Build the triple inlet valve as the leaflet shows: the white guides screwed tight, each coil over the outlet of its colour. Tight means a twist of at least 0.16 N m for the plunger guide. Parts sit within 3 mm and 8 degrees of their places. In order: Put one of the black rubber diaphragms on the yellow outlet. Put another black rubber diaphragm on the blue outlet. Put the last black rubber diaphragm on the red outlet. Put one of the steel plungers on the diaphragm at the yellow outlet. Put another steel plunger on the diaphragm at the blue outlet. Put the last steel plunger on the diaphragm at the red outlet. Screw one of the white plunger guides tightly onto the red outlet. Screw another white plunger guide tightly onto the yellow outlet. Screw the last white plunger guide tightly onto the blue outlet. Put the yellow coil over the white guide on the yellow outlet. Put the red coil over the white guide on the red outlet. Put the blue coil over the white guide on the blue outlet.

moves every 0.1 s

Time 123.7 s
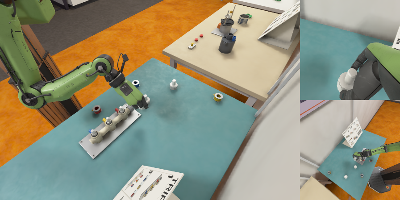C550 R485630351526595519560499420022t515521624i515572625m507545563r490543556e390607346

R448490495500507501500
R452494496500505501500
R460501497500503501500
R474511498500499501500
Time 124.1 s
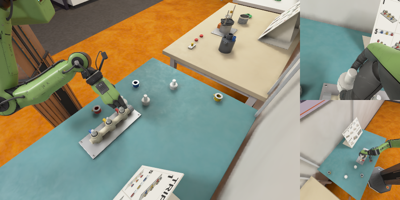C550 R465628350526595517555500417022t515521624i515572625m507545563r490543556e373602335

R488519499500496500500
R496521500500495500500
R499517501500496501500
R499510501
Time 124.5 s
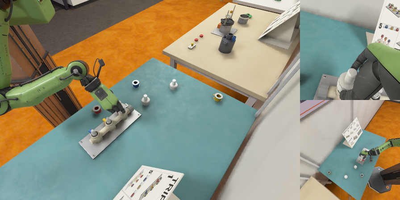C550 R463635350525595519561500420022t515521624i515572625m507545563r490543556e367600334

hold
hold
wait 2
R501501501
hold
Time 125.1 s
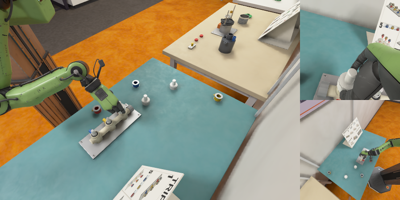C550 R463635350524595519561500420022t515521624i515572625m507545563r490543556e367600334

hold
R500501501
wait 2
R500502501500499500500
R501503502
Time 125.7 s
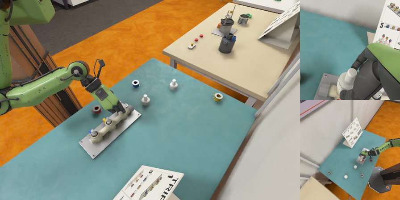C550 R464635350524595519561500421022t515521624i515572625m507545563r490543556e367600334

R500505502500498500500
R500506502
R500507501500498500500
R500507500
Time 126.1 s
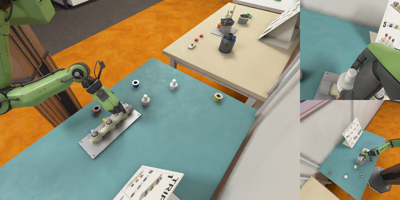C550 R464637351524595520563500422022t515521624i515572625m507545563r490543556e366601335

R500507500500499500500
R500507501500499500500
R500506501500499500500
R500505501500499500500
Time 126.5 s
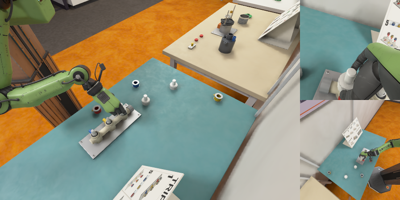C550 R464640351523595520564500423022t515521624i515572625m507545563r490543556e366601336

hold
R500501501
hold
hold
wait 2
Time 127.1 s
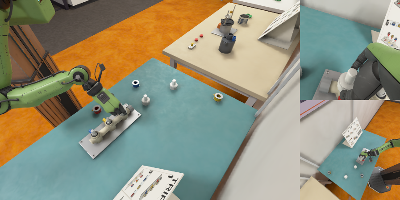C550 R464640351523595520565500424022t515521624i515572625m507545563r490543556e366601336

hold
Ri502484497
R501501501499499501500t501508499i501492499
R501501501498499503500t500499500i500500499
R502501500497499503500t500498500i500501500
R503501500497498503500t500497500i500502500
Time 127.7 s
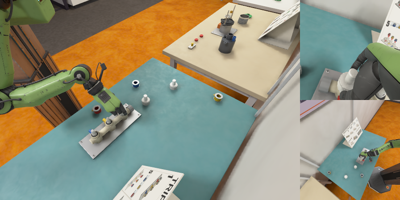C550 R464640350520596518566500425025t515519624i515573625m507545563r490543556e367602337

R503501500497498503500t500497500i500504500
R503502499497498503500t500492500i500509500m500499503r500499503
R503502499498498502500t501483499i500516500m500499507r500498506
R503501500498498502500t500485500m500501506r500498506
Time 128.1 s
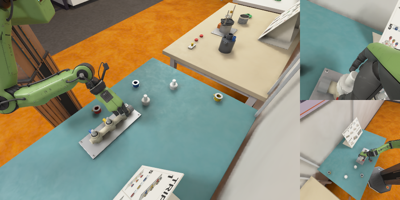C550 R465640350516598515568500427040t515509624i515584625m507544565r490542559e370603338

R504501500497498503500t500492500m500500507r500499505
R505502500497497503500t500499500m499500505r500499504
R505502500497497503500m499500506r500500503
R506501499497498502500t500501500m500500506
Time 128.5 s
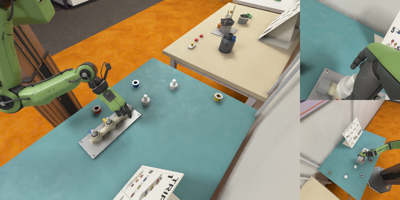C550 R466640350511599512570500429051t515501624i515591625m506544572r490540565e373605340

R514501497m500500506
R522501495499502501500m500499500
R522501491500504501500
R517501487500506500500t500506501m500500497
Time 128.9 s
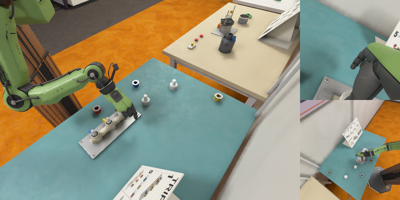C550 R474640347509599510569501428056t518497624i515591625m506543576r490540566e380606342

R508501480500509500500t497508501
R498501477500511500500t494509501
R488502478500511500500t491507500
R481503482499510500500t489503499
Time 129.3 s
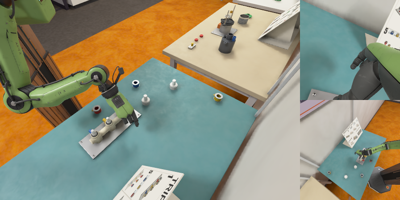C550 R475640339512599509557500418044t523508625i515591625m506544575r490540566e382604338

R477503491t487498499
R477503501499500500500t488492499
R482503511500494501500t492487499
R491501519500489500500t498485499
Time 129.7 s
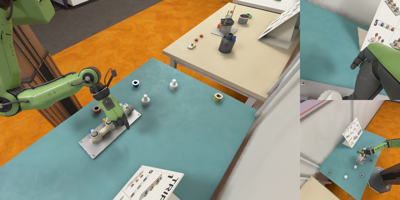C550 R466640338511599508556501417043t507509624i515591625m506544575r490540566e375602335

R502500522500487500500t502488499
R510501521500488500500t505492500
R516502516500492500500t506496501
R519501509500496500500t508500501
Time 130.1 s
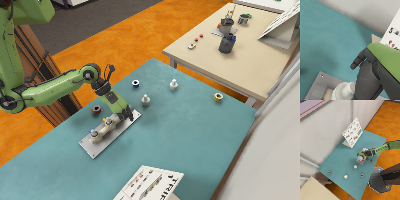C550 R469640347509599510569500428058t507495623i515591625m506544575r490540566e377605340

R519501499500501500500t509504501
R517502489500505499500t507508501
R509502481500509500500t502510501
R499502476500511500500t498509501
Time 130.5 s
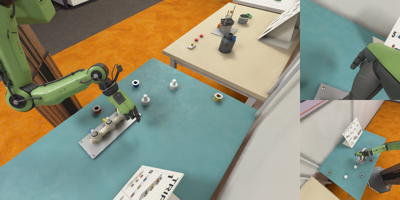C550 R476640344510599509565500424055t522497624i515591625m506544575r490540566e383605341

R489502477500511500500t494508501
R481503482499510501500t491505500
R477503490499506501500t489500500
R477503500500500500500t486494499
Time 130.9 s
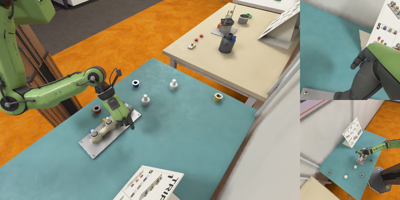C550 R471640337512599508553500415037t523516624i515591625m506544575r490540566e380602336

R481504510500494500500t486487499
R488503518499489501500t490479499
R500501522499488500500t499479499
R510501522500488500500t503486499
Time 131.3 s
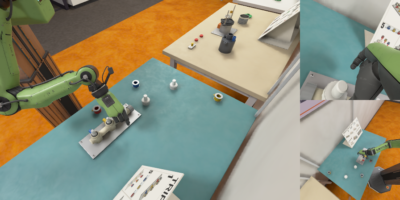C550 R466640343510599509564500423052t506501623i515591625m506544575r490540566e374603337

R517501518500491500500t506493500
R520501510500494500500t506498500
R520501499500500500500t507502501
R517502489500505500500t505506501
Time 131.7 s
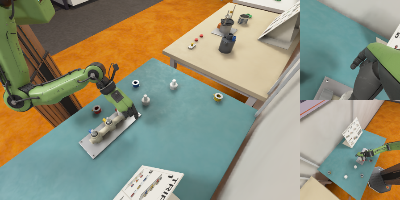C550 R474640348509599510570500429061t514492623i515591625m506544575r490540566e381606343

R510502480500510500500t502508501
R500502473500513500500t499509501
R488502473500515500500t496508501
R478502477500514500500t492506500
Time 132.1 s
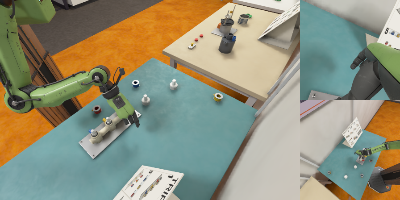C550 R476640338512599508556500417050t524503624i515591625m506544575r490540566e383604338

R472503488t489502500
R472502500499500500500t490497499
R480503513499492501500t492493499
R491502523500487500500t497491499
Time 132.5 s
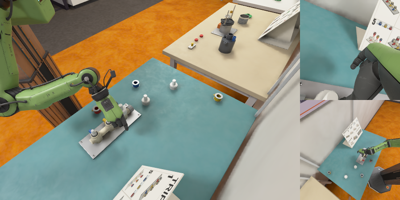C550 R465641338511599508555500417046t511507624i515591625m506544575r490540566e375601334

R503502526500485500500t502495500
R510501524500486500500t504496501
R509501516500492500500t506498501
Rt508501501
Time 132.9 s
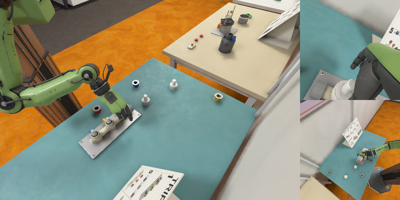C550 R468640347510599510570500428054t511498624i515591625m506544575r490540566e374604340

Rt506503501
Rt504504501
hold
Rt502505500
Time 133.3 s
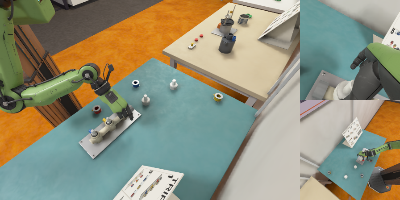C550 R468641347510599510570500428053t516499624i515591625m506544575r490540566e375605340

R506502502500499500500t501505500
R515502504500498500500
R521501501500499500500t500506501
R521501493500503500500t500508501
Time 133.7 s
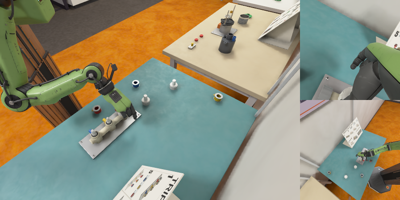C550 R473641348510599510571500430054t518498624i515591625m506544575r490540566e379606343

R515501483500508500500t498509501
R506501475500512500500
R494502473500514500500t495506500
R482502476500514501500t494503500
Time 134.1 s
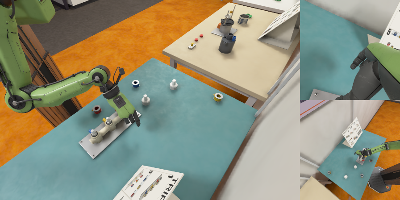C550 R476641339511599509559500419045t518508625i515591625m506544575r490540566e383604339

R476501484499510500500t494499499
R474501495t495495499
R479501508500497500500t497494499
R489501519500489500500t501495500
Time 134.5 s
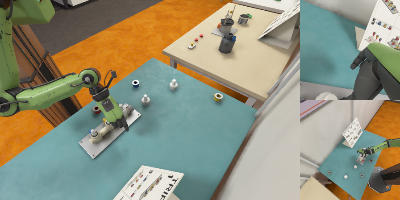C550 R466641337512599508553500415046t512506624i515591625m506544575r490540566e375601334

R499501525500485500500t502496500
R508501527500485500500t504496500
R517501523500488500500
R523501516500493500500t507499501
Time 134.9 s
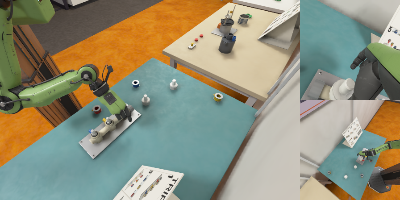C550 R467641346510599509568500427052t510500623i515591625m506544575r490540566e375604340

R524501505501498500500t508503501
R522502493500504500500
R515502483500508500500t502507501
R505501476500512500500t499507501
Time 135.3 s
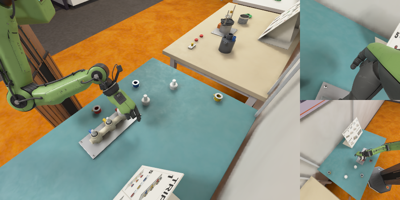C550 R477641345510599509567501426053t520500624i515591625m506544575r490540566e383606342

R494501474500514500500t497506501
R483501476500514500500t494503500
R476502484500510500500t492501500
R474501495t492497499
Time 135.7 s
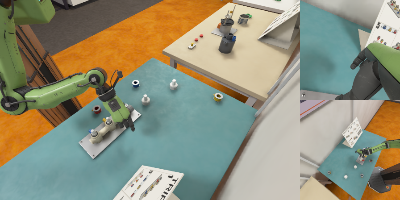C550 R471641335512599508551501414043t518509625i515591625m506544575r490540566e380602335

R477501508500497499500t494494499
R486501519501491498500t497493499
R496501525503490496500t499493499
R506501525504491495500
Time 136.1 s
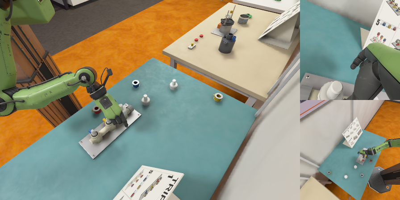C550 R465641342514598510559500419049t509503624i515591625m506544575r490540566e372601334

R508502520504494495500t504496500
R502502513504498495500t506499501
R495502508504500496500t505501501
R492501507504499496500t502502500
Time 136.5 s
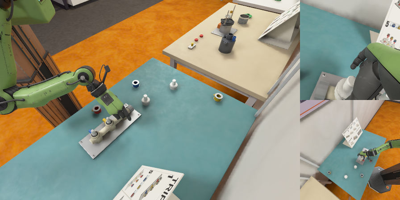C550 R466641348520596517563500423053t515499624i515591625m506544575r490540566e369602337

R492501507503498496500t501503500
R493501506502498498500t500502500
R496502505
R499502503500499500500
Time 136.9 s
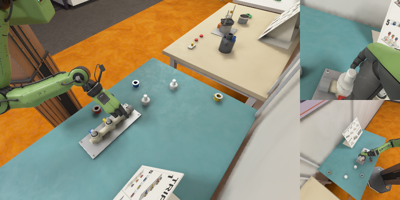C550 R464641351523595520565500424050t515502624i515591625m506544575r490540566e365601336

hold
hold
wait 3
R499502500
hold
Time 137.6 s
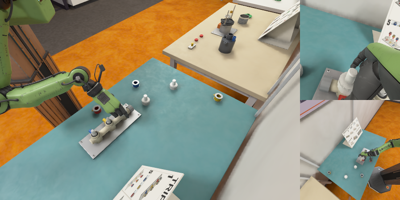C550 R464641351523595520566500425050t515502624i515591625m506544575r490540566e365601336

hold
R500501501
hold
Rt500506500i500494500
hold
Rt500506500i500494500
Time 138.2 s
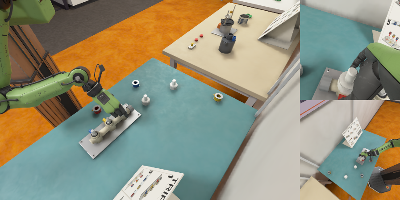C550 R463641351523595521566500425044t515506624i515586625m506544575r490540566e365601336

Rt500505500i500494500
Rt500505500i500494500
Rt500504500i500495500
Rt500504500i500495500
